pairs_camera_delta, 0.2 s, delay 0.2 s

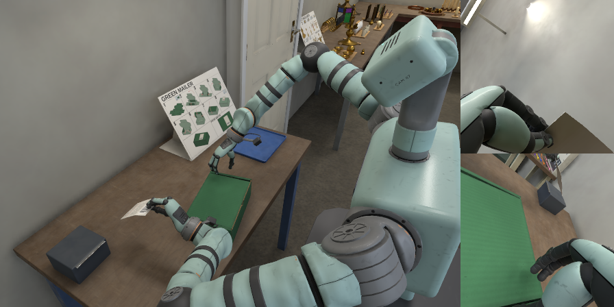R -25 54 1096, -1 81 58, -89 27 -38, 43, tips 13 12 105, 18 66 106, 4 67 106. L -213 145 843, -87 0 49, 27 85 46, 0, tips 13 -33 105, 18 -43 106, 4 -44 105. Base. Camera 804, 0 -81 -58

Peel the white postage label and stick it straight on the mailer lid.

R: position x=+0 y=+0 z=+0 thumb thumb_x=+0 thumb_y=+0 thumb_z=+0 index index_x=+0 index_y=+0 index_z=+0 middle middle_x=+0 middle_y=+0 middle_z=+0 | L: position x=+98 y=-22 z=+26 rotation rx=+0.4 ry=-3.3 rz=-0.5 grip=+1 thumb thumb_x=+0 thumb_y=-5 thumb_z=-2 index index_x=+0 index_y=+3 index_z=-1 middle middle_x=+0 middle_y=+2 middle_z=-1 | base forward=+0 left=+0 turn_left=+0.0
